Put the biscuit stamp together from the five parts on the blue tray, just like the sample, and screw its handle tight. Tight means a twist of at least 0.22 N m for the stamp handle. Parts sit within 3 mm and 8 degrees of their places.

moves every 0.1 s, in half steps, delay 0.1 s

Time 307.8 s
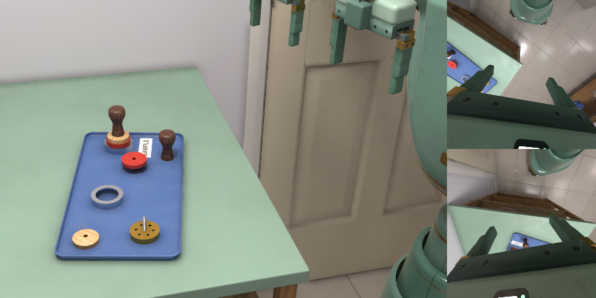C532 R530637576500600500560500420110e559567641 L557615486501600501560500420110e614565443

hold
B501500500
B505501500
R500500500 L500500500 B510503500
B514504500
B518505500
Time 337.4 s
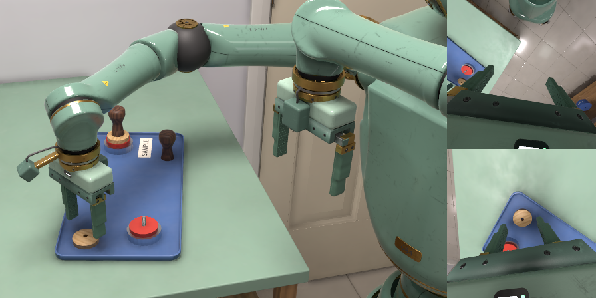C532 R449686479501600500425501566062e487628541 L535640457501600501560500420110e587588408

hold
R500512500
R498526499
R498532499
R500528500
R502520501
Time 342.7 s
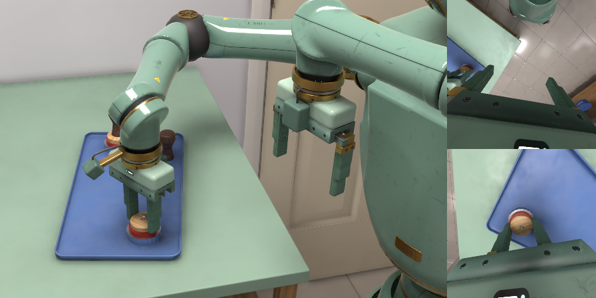C532 R473688485500600500425500566043e487630556 L535640457501600501560500420110e587588408

R500502500
hold
R502502501
hold
hold
R500498500500500500500
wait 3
R502500501500500500510
hold
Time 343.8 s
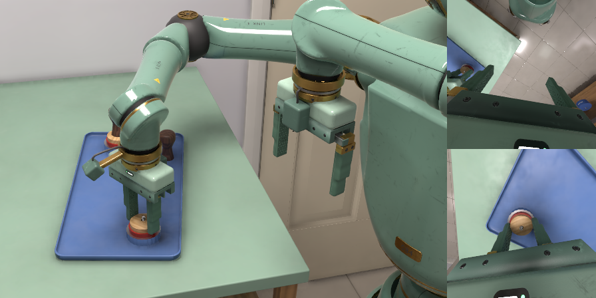C532 R472688484500600500425500566043e487630556 L535640457501600501560500420110e587588408

hold
hold
R502492501
R501480503
R502466513500498500500
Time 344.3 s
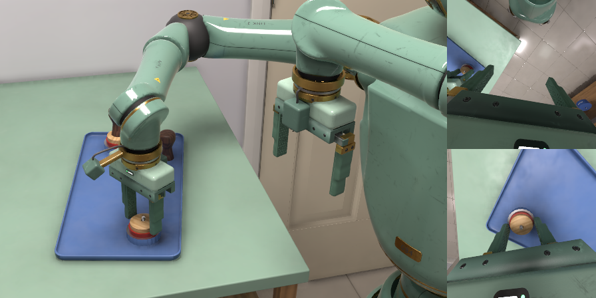C532 R473687485500600500425500566053e487630556 L535640457501600501560500420110e587588408

R506454535501490498500
R509450555500478500497
R509458567500466500500
R509470571501458498500
R510480569501452498500
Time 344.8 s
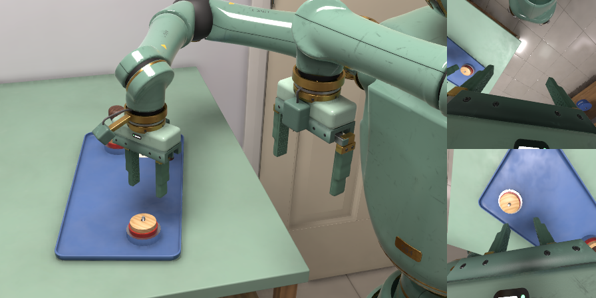C532 R474676497500600500414500550050e489624567 L535640457501600501560500420110e587588408

R509484567501450498500
R509488567501448498500
R509490567500448500500
R507492566500448500500
R508492564500448500500
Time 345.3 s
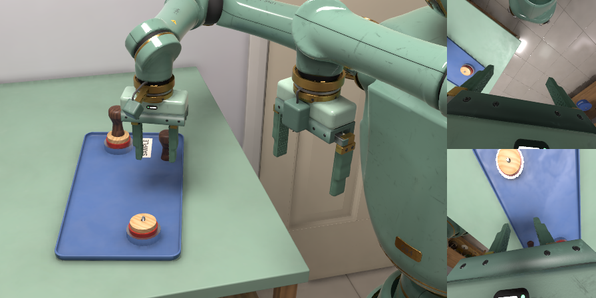C532 R476673515500600499400500505050e496623584 L535640457501600501560500420110e587588408

R509494567500448500500
R508498568501450498500
R510498569501452498500
R510500569500454500500
R508502568500462500500
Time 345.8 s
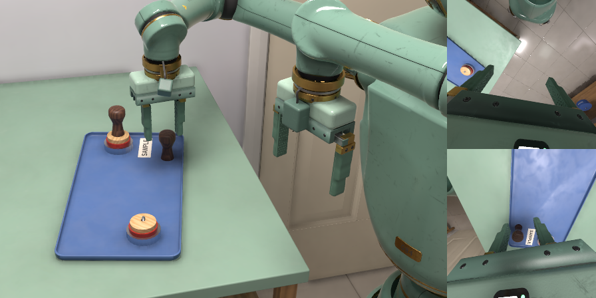C532 R477672534500600499409500458050e505625599 L535640457501600501560500420110e587588408

R507504558501474498500
R506504542503486499500
R505506528
R502506517
R502504508500500500500
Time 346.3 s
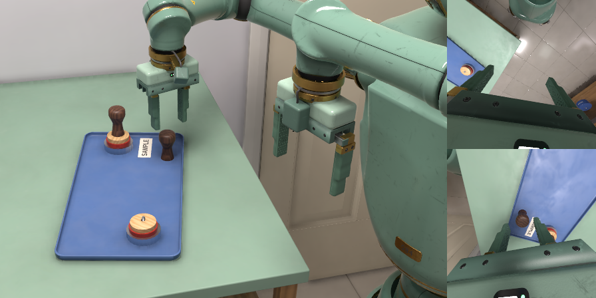C532 R479673546500600500417500444050e514629608 L535640457501600501560500420110e587588408

hold
hold
R500498500
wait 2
R497510501
R496522503
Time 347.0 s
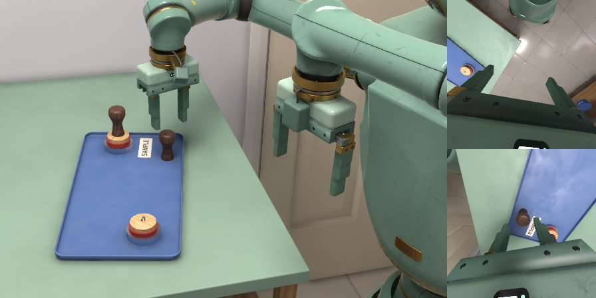C532 R479674547500600500417500443050e515630608 L535640457501600501560500420110e587588408

R496536503
R496542503
R497534501
R500522500
R502514501
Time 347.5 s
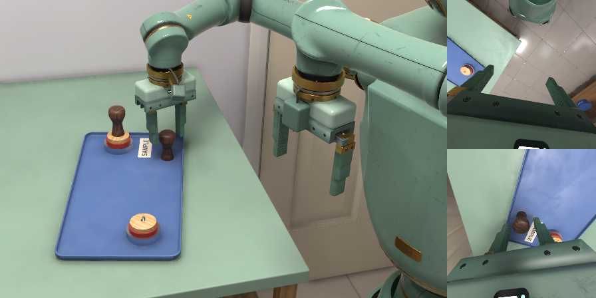C532 R477683547501600500417501443050e516630609 L535640457501600501560500420110e587588408

R502508501
hold
hold
R500500500500500500460
R500500500500500500460
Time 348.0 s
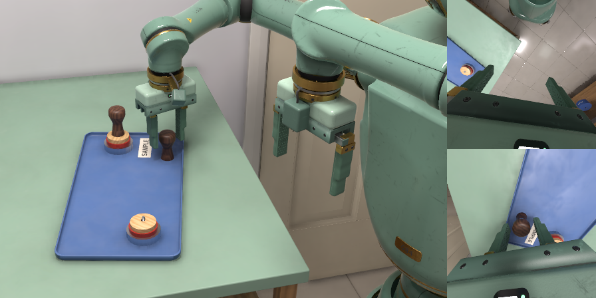C532 R478685547501600500417500444050e516631609 L535640457501600501560500420110e587588408

R500500500500500500460
hold
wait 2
R502484496 L492510502502492496460
R501468489500498500500 L481524505507484492500
R498460467500488500500 L467538509515470485500
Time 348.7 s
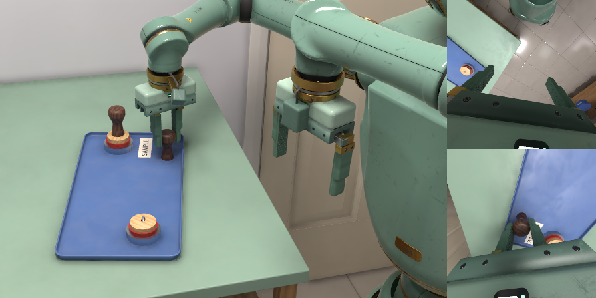C532 R478683547501600500417500444032e515630609 L534641457502600501562500422095e586588409

R496460445500474500500 L457548513522456480500
R495468431500462500500 L452550517528446479500
R495476431500456500500 L452548521534442480500
R496482432499452502500e458474452 L450544525539438483500
R496486434497450501500e464472450 L448540524542436486500
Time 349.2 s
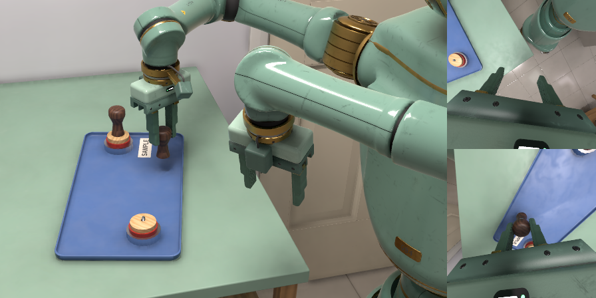C532 R476675532501600500435501424032e505626599 L523653461514595526588500453070e576604410

R496488436497448501500 L446538523543434492500
R497492439500446500500 L445536525543434496500
R496492436500446500500 L443534525544434504500
R496492436499448502500 L439532523545434509500
R496494436497448501500 L437530523545434513500
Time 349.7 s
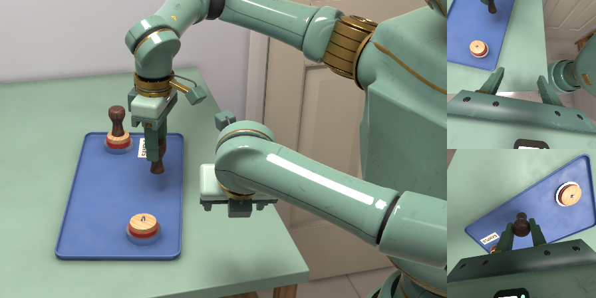C532 R475672515501600501480501402032e496620584 L508665468492577564599500512070e576628402

R495496435497450501500 L436532522540436518500
R495498431499452502500 L434534521536438522500
R496498429499454502500 L434536521533444523500
R497500430500462500500 L438538525527454522500
R496502436500474500500 L446536527517468519500
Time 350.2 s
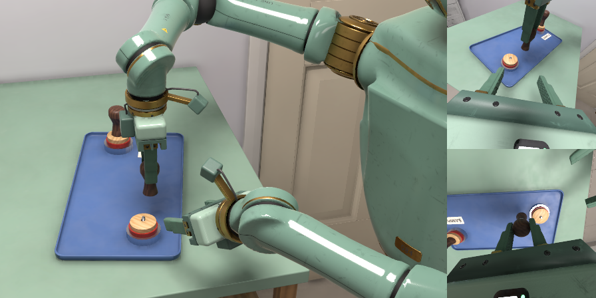C532 R474672496500600500527500404032e490616567 L490676473443548567576500565070e582651400

R497504452499486502500 L460528526509482512500
R498504467 L473522520
R501504482 L484512512
R501506494 L492508507
hold
